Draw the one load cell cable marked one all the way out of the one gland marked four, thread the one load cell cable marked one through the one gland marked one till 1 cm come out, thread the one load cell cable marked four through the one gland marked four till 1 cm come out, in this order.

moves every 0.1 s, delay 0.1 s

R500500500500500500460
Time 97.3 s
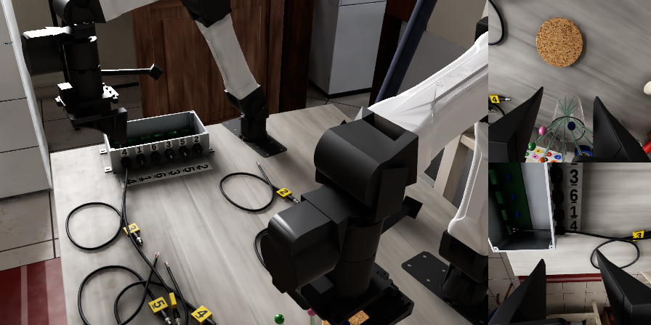C533 R437626462501600500555499416075 L537627351499600501555501417075

R499500501500496503460 L502494502498501501500
R497500502501490508460 L504483505496503502500
R497501503502483512477 L502475512493508503500
R499501502502477516500 L498468520492515505460
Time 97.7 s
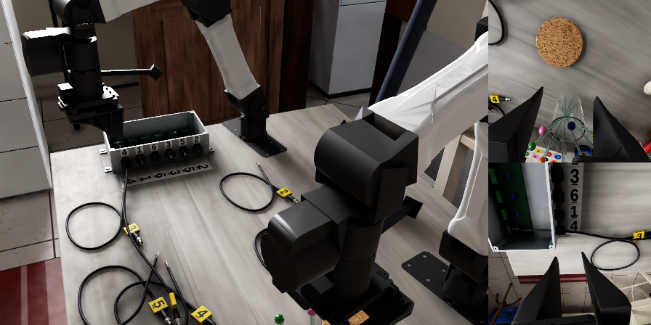C533 R437627462501600500556500417035 L537626352499600500555501416075

R500499499501473518500 L488472527492523506460
R500497497501472519500 L475484529493528505474
R499498496501471519500 L466495528495531503500
R499499496503471518500 L461502527495532502500
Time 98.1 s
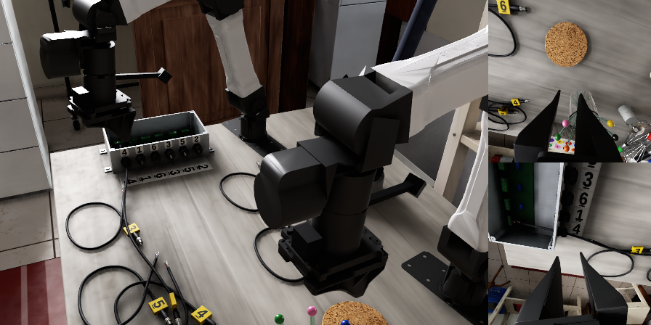C533 R440628462490600501572508431030 L534621359494600495539498408027

R499501496504471517500 L458505525496532502500
R500501496505470517500 L455507523496533503500
R500500496505470516500 L454507522497533504500
R500500496506470516500 L453507522499534505500
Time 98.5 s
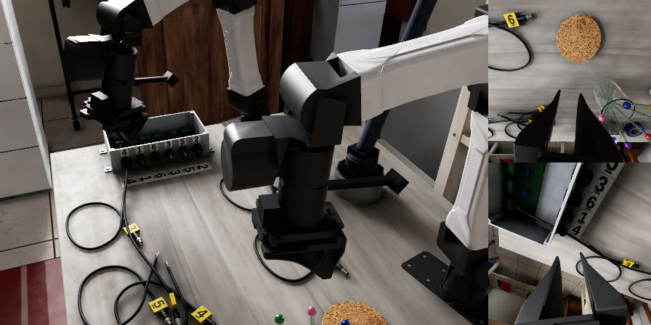C533 R442630462479598501585519450030 L525622368493600495512496401027

R500499496507470516500 L452507520500534505500
R500499495507470515500 L451509517500535505500
R501500495508470515500 L450511515500535504500
R501500495508470514500 L450512512500535504500
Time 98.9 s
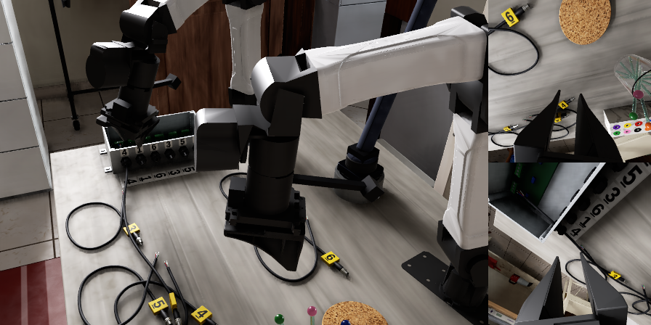C533 R444631461469595500592529474030 L515624373490599497485495401027

R501501495508470514500 L450513510500536503500
R500502494508470514500 L449514507500536503500
R499504494508469513500 L449514506499536503500
R497506493508469513500 L450515505499536503500
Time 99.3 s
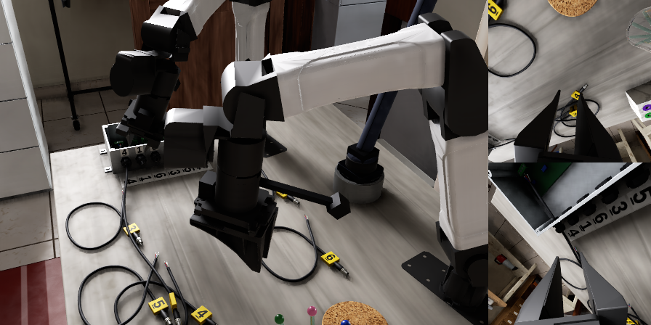C533 R446633460462592498592538499030 L504627375488599500458495409027

R493509496508471511500 L452515506500536502500
R488512500508474510500 L456515506500536500500
R487518503508478506500 L457516506500536500500
R488524504508482502500 L458517506500535500500
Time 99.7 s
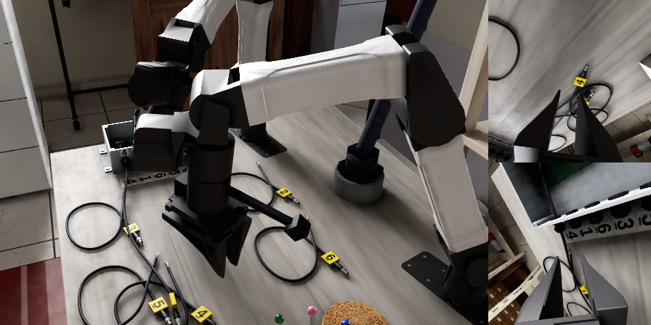C533 R447637460457590496587543524030 L492631376487599502435493424027

R490524503506486500500 L461520506500535499500
R492520502 L462522506500534499500
R494516500503494499500 L463525503500531500500
L466528500500527501500
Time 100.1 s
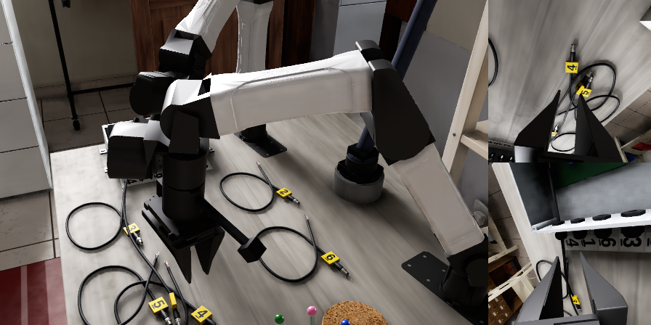C533 R444642462456590496583542536030 L481635377487599505417492444027

L475531498500522500500
L486534497501518498500
L491531498501513498500
L494525499
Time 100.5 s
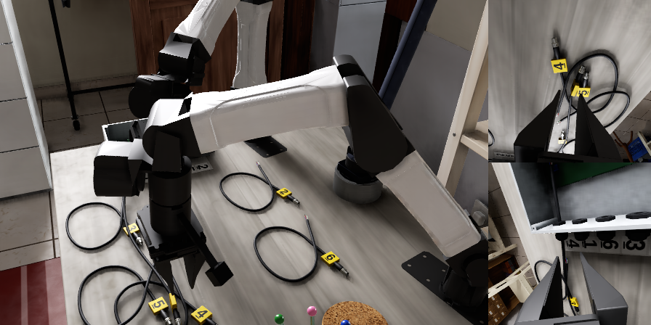C533 R444642461456590496582542538030 L476641376489599507409493460027

hold
L500518499501504498500
hold
hold
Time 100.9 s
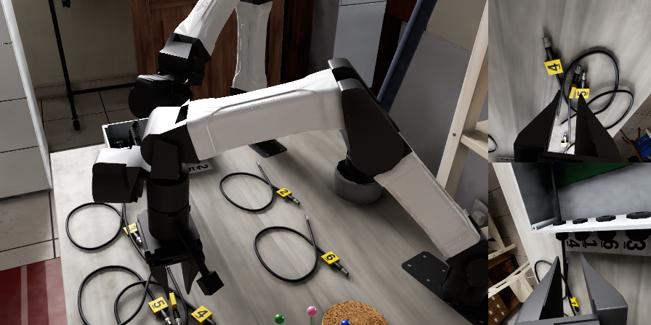C533 R444642461456590495582542538030 L475644376489599507407492465027

hold
hold
R497511499500498499500 L498518502499500498500
R492516497 L496523505498499498500
R489521497499498500500 L496528508
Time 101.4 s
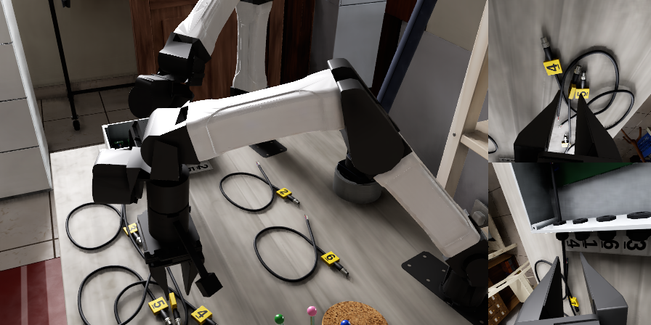C533 R443643461456590495582542538030 L474644376489599507406492466027

R487525499 L496530508498499498500
R488525499 L497528508
R489522499500499499500 L498523506
R491518498
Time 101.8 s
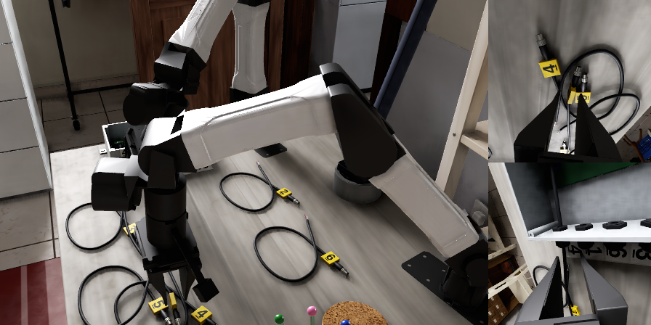C533 R441647461456590495582542538030 L473648378489599506406492466027

R493514498
L501514500
hold
hold
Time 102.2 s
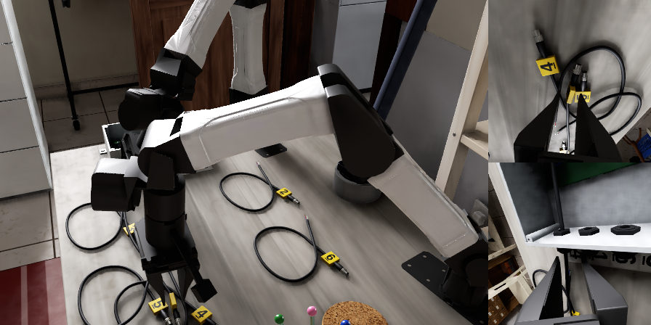C533 R439650460456590495582543538030 L472649379488599506406491466027

L503514500499499497473
hold
hold
hold
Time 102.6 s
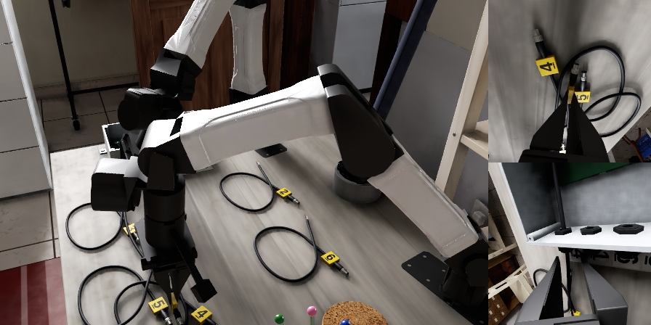C533 R438649460456589494582543538030 L472649379488599506406491466006

L503513500499500497500
R501507501500500499470
hold
hold
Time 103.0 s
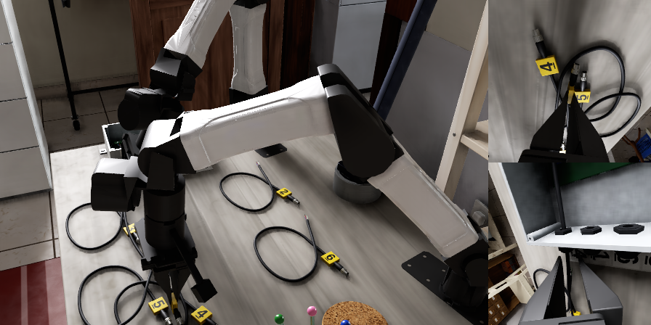C533 R438649460456589494582543538013 L472649379488599506406491466006

R501507502
hold
hold
R501502496501501500500 L503491500500498499500
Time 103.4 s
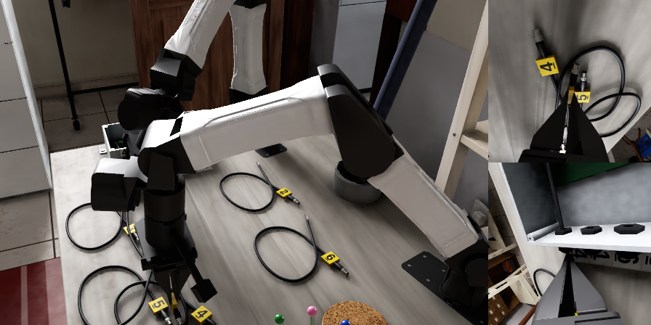C533 R438649460455589494582543538003 L472649379488599506406491466006

R501498491501503501500 L504471500502495501500
R502497486501504501500 L506457499502491502500
R503496482 L510447498502487503500
R506496476 L520448494501481504500
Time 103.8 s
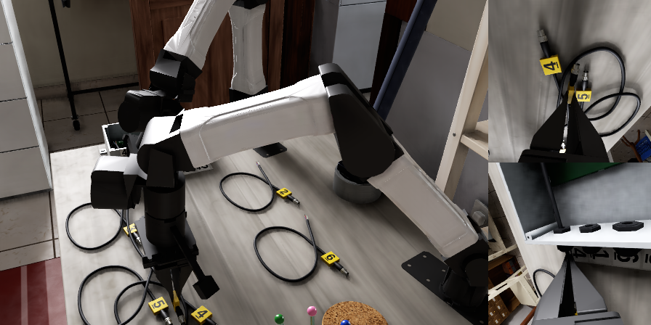C533 R439650459455589495582543538003 L473647378489599506407492463006

R509497473500503501500 L535454489500476504500
R511499469 L550464484500471504500
R512500466500502501500 L563477481499467502500
R513500465 L566490482499465501500
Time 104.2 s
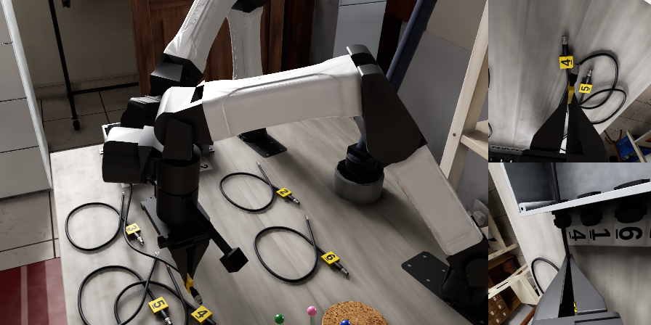C533 R441649451455589495582544537003 L481636377486599505415490449006

R513500465 L562498485499465503500
R513500466 L556503489499466505500
R513501467502502501500 L552506491499467506500
R512501469502502501500 L544511492499471507500
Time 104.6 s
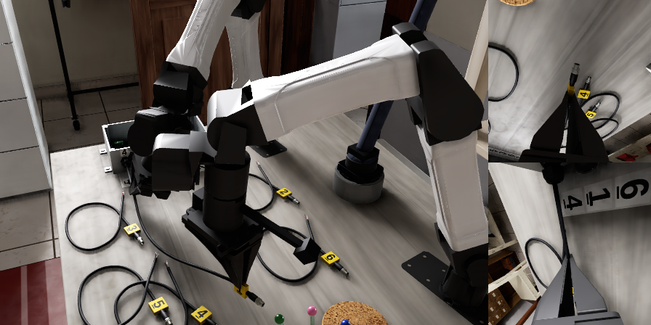C533 R445649441455589493582544537003 L500636373488599501431493428006

R512501472502501501500 L535516492499475507500
R510501478 L525522494499480506500
R508501484 L516527495499485505500
R505501490 L511530496499489502500
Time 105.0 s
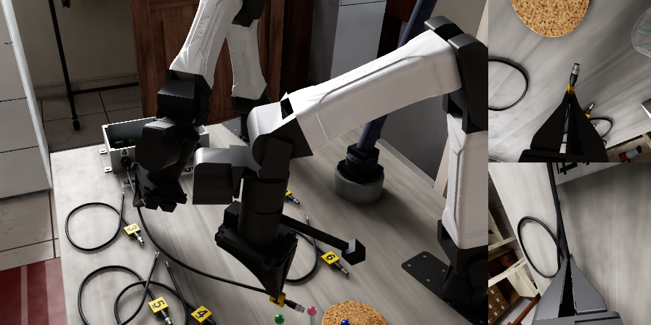C533 R448649432455589492581544537003 L513641372487599498447492415006

R503501494 L507531497499493500500
L503525497499495500500
R500501499 L501519497499496500520
L501515497
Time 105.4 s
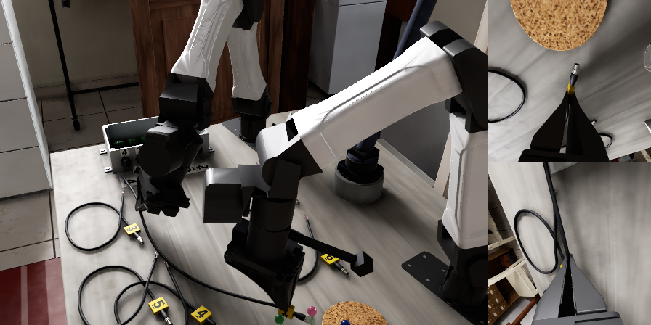C533 R450649430455589493582544537003 L515648372487599498452492413006

hold
hold
R499501499502500501500 L502508497499498498500
L504507497
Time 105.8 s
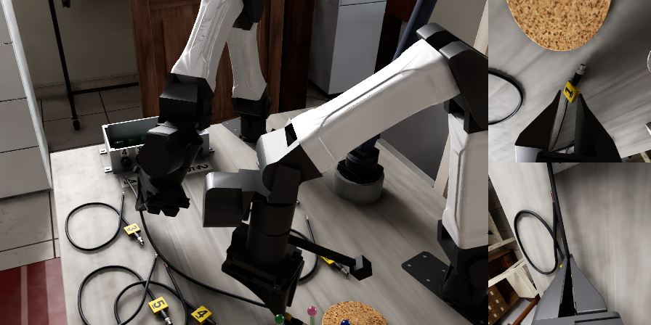C533 R450649430455589494582544537003 L515649372487599498453492412026

L505503497
L503488499499497500500
L502471501498496503500
L502458504498492507500
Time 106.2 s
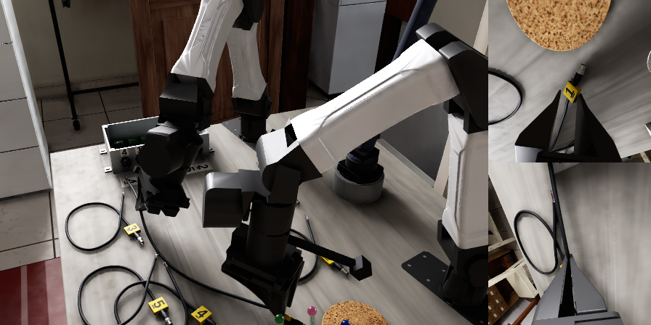C533 R450649430455589494582544537003 L515649372487599497453492412026

L502447509497488513500
L503449515497483519500
L508461522496480522500
L514474528497478523500
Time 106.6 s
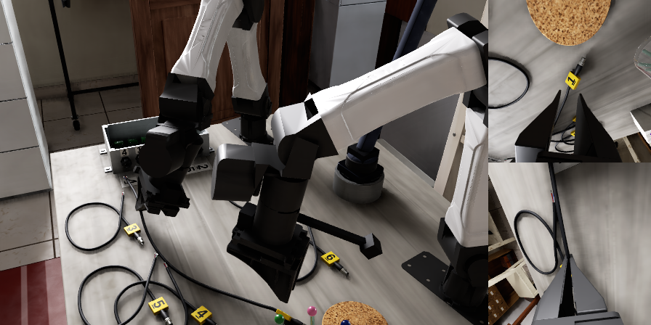C533 R450649430455589494582544537003 L515638375478597494461486409026

L519487529497476522500
L518490529497474523500
L512487528497473527500
L508482528497473530500
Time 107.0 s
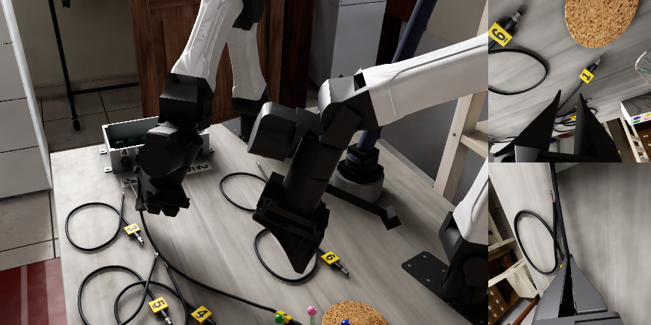C533 R450649430455589494582544537003 L521634383464592487477478405026

L507481528498474530500
L510484527498477527500
L512487526498481523500
L512490522498484519500
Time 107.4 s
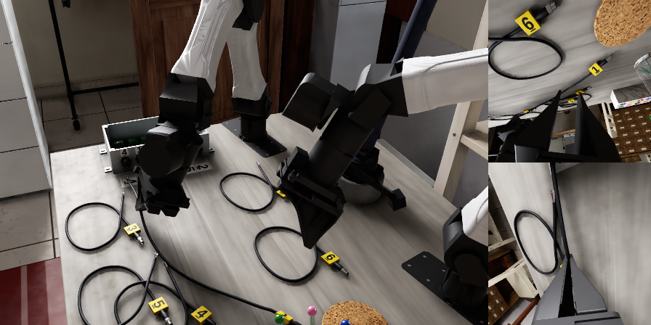C533 R450649430455589494582544537003 L524629393447582479497474404026

L510492517498488515500
L507494509
L507497503498492507500
L506499497498494504500
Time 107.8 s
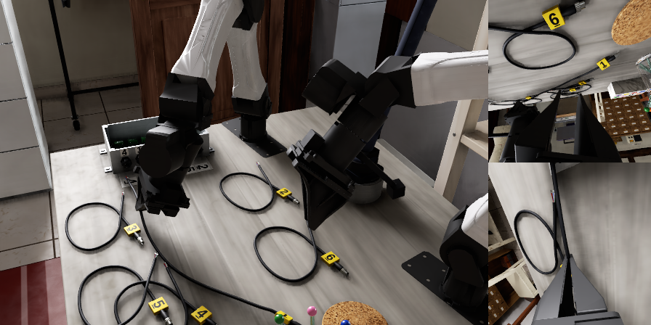C533 R450649430455589494582544537003 L526627400438575475508474404026

hold
hold
hold
R501500505505506503500
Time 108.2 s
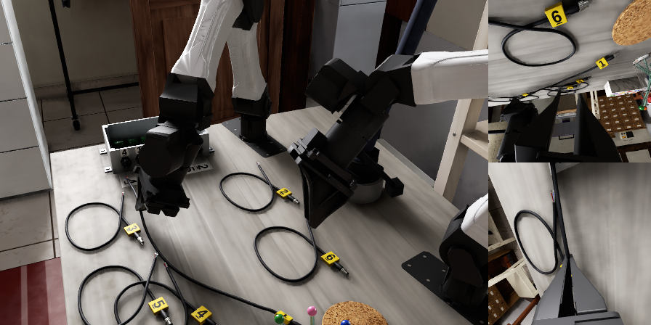C533 R450649430455589494582544537003 L526626400437573473512474404026

R504499510509510506500
R508500512513513507500
R512502511515513508500
R512503511515511507500
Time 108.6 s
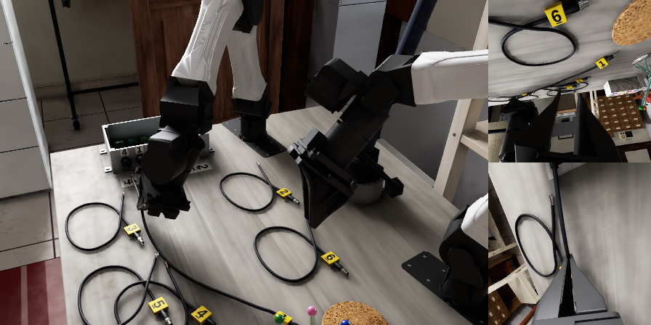C533 R450649431452588500582545535003 L526626400437573472512474404026

R511504510514509505500
R508503509511507504500
hold
hold
